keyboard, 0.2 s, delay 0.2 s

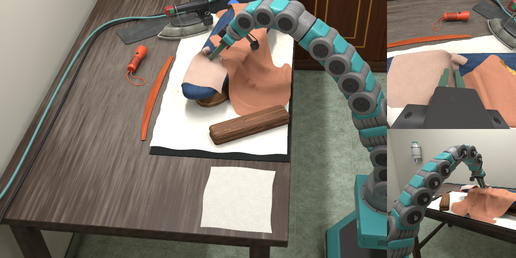R -12 1140 1643, -54 80 27, 44 0 90, 14. Camera 2047, -5 67 74, 100 7 0

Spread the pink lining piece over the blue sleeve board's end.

> s1 z38
